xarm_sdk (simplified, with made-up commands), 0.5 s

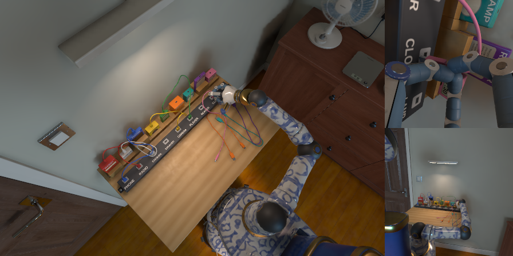R 602 -282 72, 81 13 -58, 59 -26 76, 0, tips 0 -2 130, 11 1 135, -1 9 132. Base. Camera 271 229 1052, 26 -29 -92, -73 -68 0
arm.set_servo_cartesian([601.9, -282.2, 72.0, 127.0, -16.8, 87.0])
arm.set_gripper_position(0)
arm.move_thumb(0.0, -2.1, 130.1)
arm.move_index(11.2, 0.5, 135.3)
arm.move_middle(-0.6, 8.6, 131.8)
base.move(0.0, 0.0, 0.0)

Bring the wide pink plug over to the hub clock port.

arm.set_servo_cartesian([602.6, -283.6, 62.6, 127.7, -16.7, 86.8])
arm.set_gripper_position(149)
arm.move_thumb(0.0, 12.5, 115.7)
arm.move_index(-21.1, -11.8, 102.0)
arm.move_middle(21.7, -12.6, 103.0)
base.move(0.0, 0.1, 0.0)
